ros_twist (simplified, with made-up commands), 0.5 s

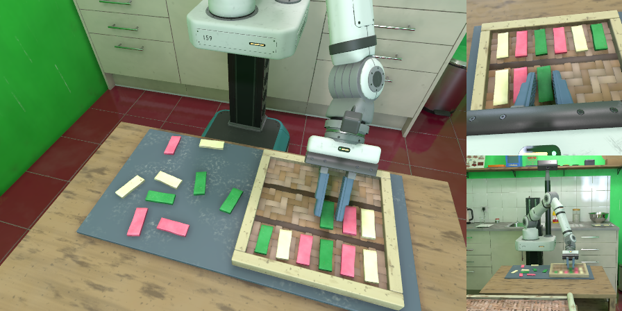R 656 372 816, 71 3 -70, 4 -100 0, 24. Camera 955 308 1242, -64 -23 -73, -31 95 -2

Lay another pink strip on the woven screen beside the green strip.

twist: {linear: {x: 0.019, y: -0.048, z: 0.060}, angular: {x: 0.01, y: 0.00, z: 0.30}}
gripper: {position: 0.033}
